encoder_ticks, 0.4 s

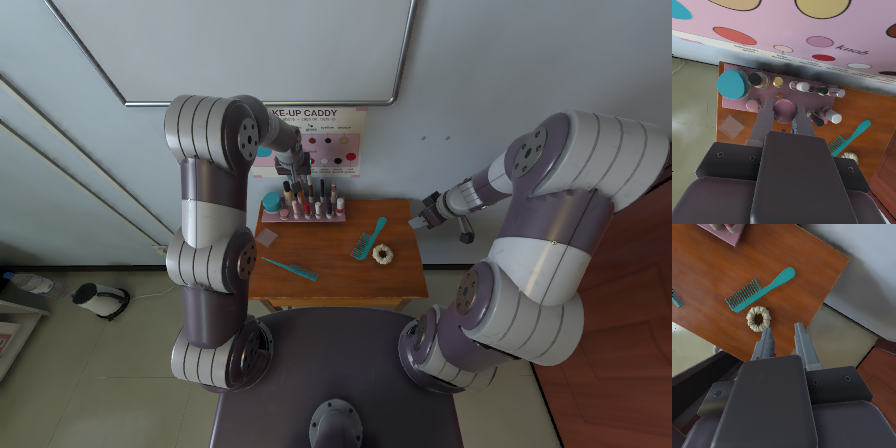R joints 21 8 28 115 -130 -27 75, 412 -242 948, 29 26 -92, 64 -77 -1, 31. L joints -9 41 -8 103 -8 25 16, 565 120 964, 33 0 -94, 2 -100 0, 29. Torso joints 686. Base. Head 0 57. Camera 14 0 1548, 54 0 -84, 0 -100 0
2290,2138,2367,3355,566,1741,2896,31,1943,2512,1954,3221,1962,2335,2235,29,686,0,0,2048,2049,2699

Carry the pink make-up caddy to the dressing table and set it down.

2290,2138,2368,3356,568,1742,2894,31,1917,2429,1955,3287,1945,2348,2274,0,686,0,0,2048,2050,2698
